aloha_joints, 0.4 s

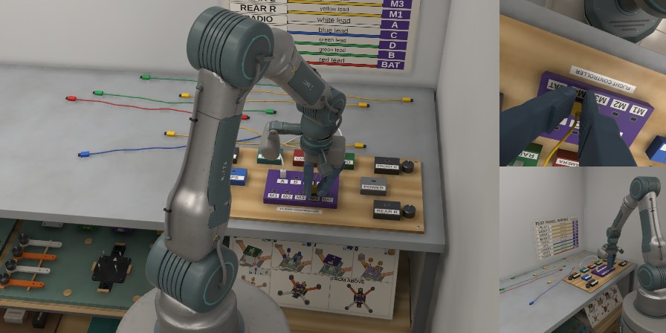R joints 51 14 127 6 39 -37, 300 -309 826, 6 3 -100, 33 94 5, 11. Torso joints 27. Base. Camera -881 94 1964, 74 -17 -65, -24 -97 -3
[0.896, 0.241, 2.208, 0.112, 0.678, -0.644, 0.12, 0.027, 0.000, 0.000, 0.000]

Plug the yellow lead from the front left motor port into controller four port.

[0.888, 0.278, 2.210, 0.099, 0.667, -0.626, 0.00, 0.026, 0.000, 0.000, 0.000]
